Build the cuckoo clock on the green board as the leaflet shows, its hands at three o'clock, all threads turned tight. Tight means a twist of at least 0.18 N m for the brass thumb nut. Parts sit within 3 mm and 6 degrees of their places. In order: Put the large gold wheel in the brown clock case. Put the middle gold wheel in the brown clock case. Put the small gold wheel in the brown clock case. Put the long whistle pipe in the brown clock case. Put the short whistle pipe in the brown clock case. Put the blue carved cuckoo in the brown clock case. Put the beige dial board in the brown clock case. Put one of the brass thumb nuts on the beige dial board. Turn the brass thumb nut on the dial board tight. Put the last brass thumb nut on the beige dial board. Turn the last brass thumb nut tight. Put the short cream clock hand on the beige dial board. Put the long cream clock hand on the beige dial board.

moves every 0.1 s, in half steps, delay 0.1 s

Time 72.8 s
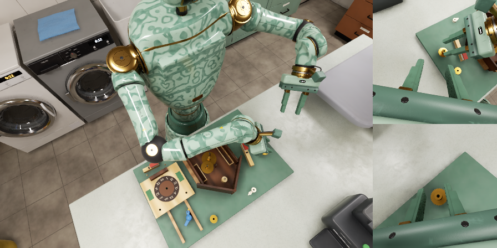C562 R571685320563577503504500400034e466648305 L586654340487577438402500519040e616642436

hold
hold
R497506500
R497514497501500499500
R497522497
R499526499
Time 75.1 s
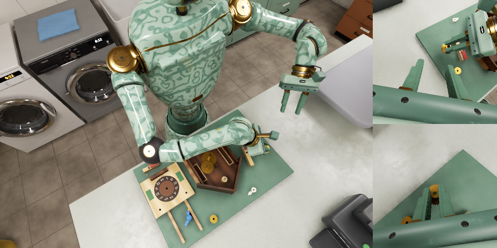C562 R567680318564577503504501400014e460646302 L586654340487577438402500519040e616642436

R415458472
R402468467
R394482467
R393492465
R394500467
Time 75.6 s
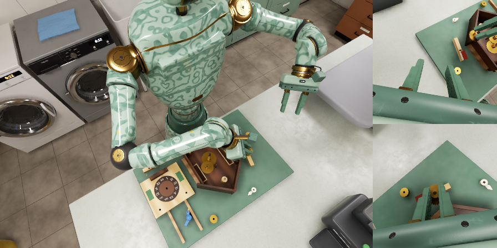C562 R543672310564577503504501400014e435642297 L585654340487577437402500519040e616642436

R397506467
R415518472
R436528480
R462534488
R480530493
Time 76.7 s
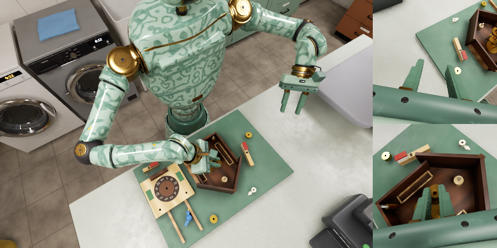C562 R520679302564577503504501400014e413642302 L585654340487577438402500519040e616642436

R500508503499500501500
R500512503
R500512503
R499510501
R500508500
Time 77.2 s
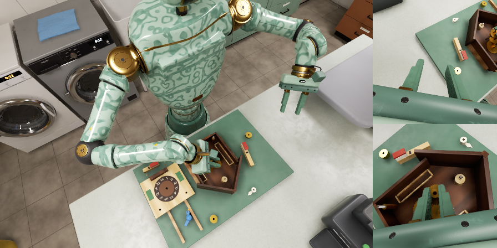C562 R520682303563577503504501400014e413643302 L585654340487577438402500519040e616642436

hold
hold
hold
R499508501
R499518501
R500526500
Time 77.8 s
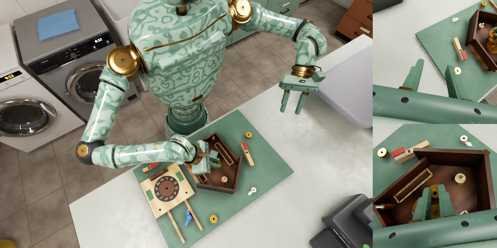C562 R520684303563577503504501400014e413644302 L585654340487577438402500519040e616642436

R500528500
R499524501
R499516501
R500508500
hold
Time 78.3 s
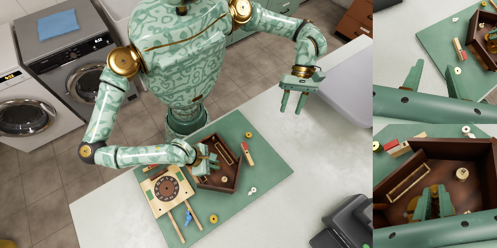C562 R520690303563577503504501400014e413647303 L585654340487577438402500519040e616642436

hold
R500502500500500500510
R500502500500500500509
hold
R499498501
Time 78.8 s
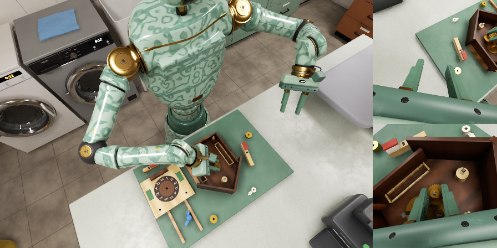C562 R520690303564577503504501400023e413647303 L585654340487577438402500519040e616642436

R499490501 L496498498500496500500
R499478501 L489494494503488500500
R499460501500502503500 L476494489507476499500
R497438500500506503500 L461500481514462498500
R487430501501512507500 L452502477518452499503
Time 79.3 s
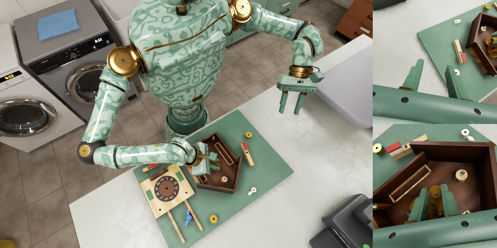C562 R520684303563578502503500400023e413643302 L582653338495579439400499507040e615641426

R470438500501518513500 L447504475518446502500e485448389
R450450502501526516505 L449508476520442504505e482426392
R426460505502534520500e467452500 L450512478520440504500e472420395
R406472504506540524511 L451516479520440507503e463428403
R392482504510546529500 L457518480518442511500e454438417
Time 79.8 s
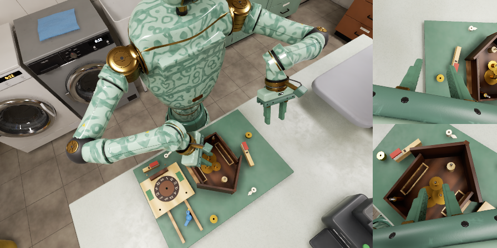C562 R507670303551586490479500402039e407632302 L569656331520589459410500456048e609624397

R388494502513550532512 L460522483516440512503e455452430
R388500496514552530500 L463526483515442513500e456464440
R387508492518554529500 L464532484513442515500e458478449
R387516495521552526500 L467534484511442517500e462498459
R390526501522548524500 L471540486509440519500
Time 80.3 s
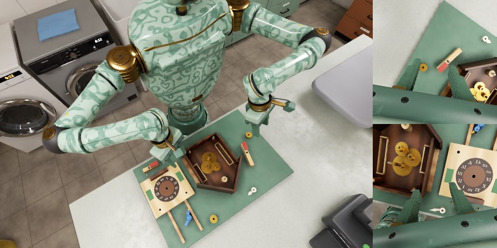C562 R477670302520597485437501422051e393625308 L558663326524596485447500415051e598616382

R399536508520544522500 L475544490506442519500e477536478
R419546512519538518500 L479550492505442520503e485540487
R443554514516530512500 L483552491503442521500
R463550512512522508500 L488554492500444521500
R481540506508516506500 L492554497498446518500
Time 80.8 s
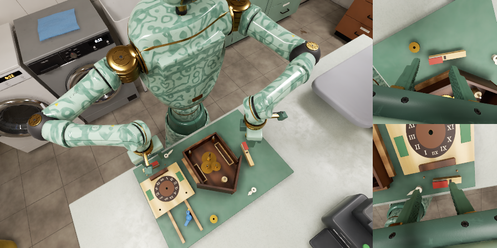C562 R456681305503600498414501449051e383624317 L552676323509600500499500400054e593628379

R494526503504508504500 L496548501497456514500
R499512501 L497534500498470510500e505530512
L499520499500484506500e504510507
R499500501500500500500 Le503500503
hold
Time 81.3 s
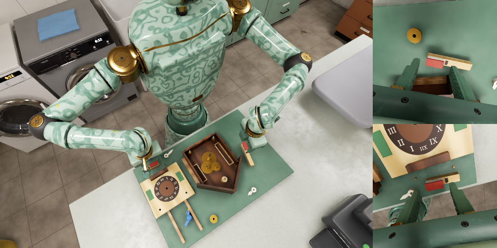C562 R454686305500600501411501454051e383625316 L552686323499600501529501404054e594636381

hold
hold
hold
L500498503
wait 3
L499506501
L499512501
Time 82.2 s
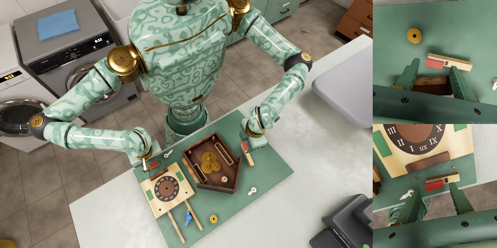C562 R455686305500600501411501454051e383625316 L552686323500600500528501404054e594636381

L500520500
L500524500499498499500
L500522500
L499518501
hold
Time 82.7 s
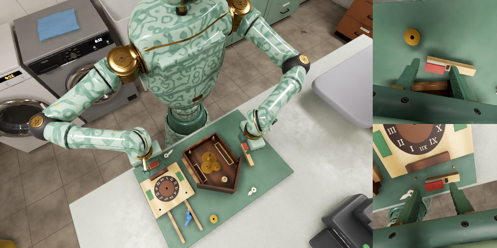C562 R455686305500600501411501454051e383625316 L552691323500600500529500404054e593639381

hold
hold
L500498500500500500460
L501500501500500500460
L501500501500500500460
L499500501500500500490
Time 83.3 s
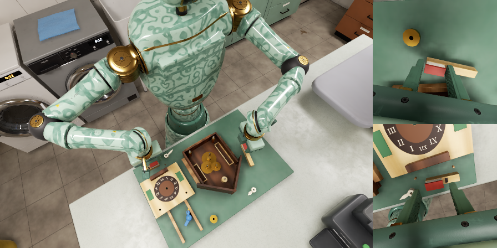C562 R454686305500600501411501454051e383625316 L552692323500600500529500404034e594640382

L500500500500500500490
L500500500500500500490
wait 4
L501486501500502500500
L501472501500506500500
L506460503500524500500
L511454503500544500500
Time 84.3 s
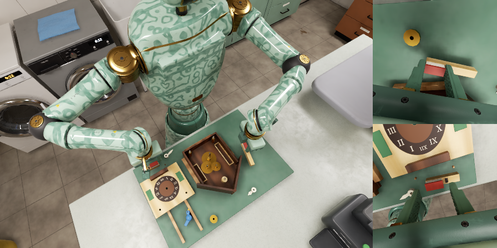C562 R455686305500600501411501454051e383625316 L552689323500600500525500403034e595636381

L514448501500556500500
L513448499501562501500
L511448498501564501500
L510450496500564500500
L506454495499562499500
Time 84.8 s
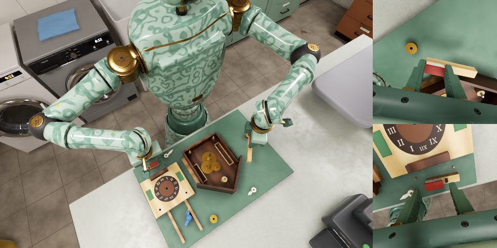C562 R455686305500600501411501454051e383625316 L555675323499600500471500404034e597623381

L503456492500562500500
L499456490501564499500
L496458490500564500500
L489462488500562500500
L482466486500564500500
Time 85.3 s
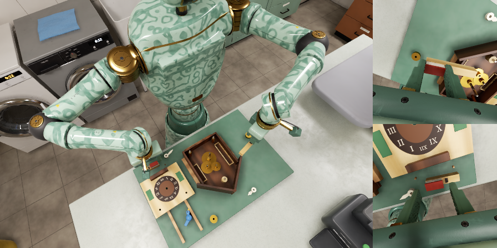C562 R454686305500600501411501454051e383625316 L555663320500600500423500436034e595612379

L474474486500564500500
L468480486500564500500
L462488486500562500500
L460496485499562501500
L458506484499564501500
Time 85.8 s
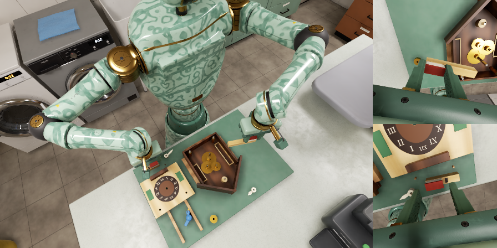C562 R455686305500600501411500454051e383625316 L547658316500600500401500490034e588606374

L460518485500564500500e471512477
L465530486500564500500e473516479
L471540486499564501500e478520482
L474544486499562501500
L476548489500562500500
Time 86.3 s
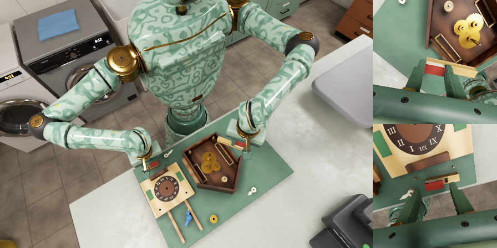C562 R454686305500600501411500454051e383625316 L538666312500600500412500547034e581610369

L481546488500560500500
L483546491499554501500
L489536494499540501500
L494522497499524501500
L497510500500512500500
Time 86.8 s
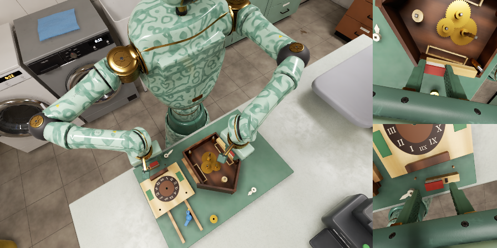C562 R455686305500600501411500454051e383625316 L534677309500600500443500582034e577614366

hold
hold
L499510501503500497500
L499522501509500495500
L497528500512498492500
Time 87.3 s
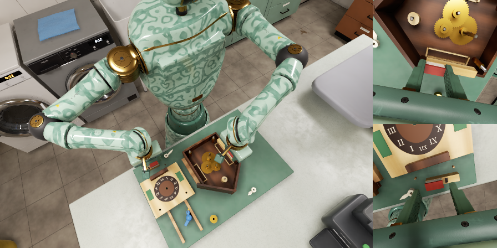C562 R455686305500600501411500454051e383625316 L533679309501600502446499584034e574615365

L497530497513498491500
L497530500513500491500
L497526500510500493500
L499520501506500497500
L499514501
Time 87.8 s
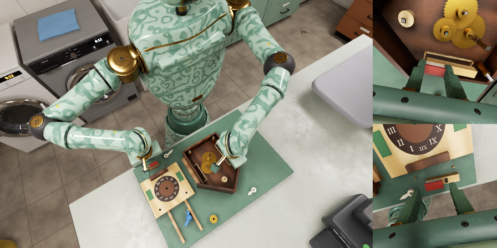C562 R454686305500600501411500454051e383625316 L532687309508599513445493583034e566619361

L499508499
L500502497
L499500496
hold
L500502500493500504500
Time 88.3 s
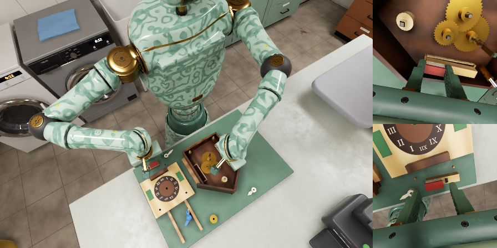C562 R455686305500600501411501454051e383625316 L532689308508599514445493583034e564619361

L501502501484500509500
L503504503482500513500
L503504503484500512500
L501504504490500507500
L501502504494500505500
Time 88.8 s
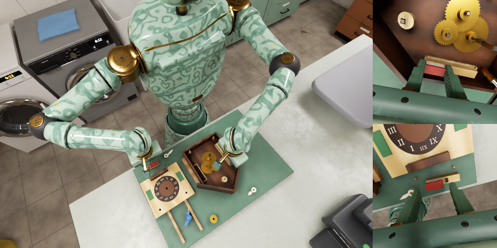C562 R455686305500600501411501454051e383625316 L533690308500600501445499584034e575622365

L500502503
hold
hold
hold
R501504499 L500502503500500500510
R501512499 L500498503500500500508
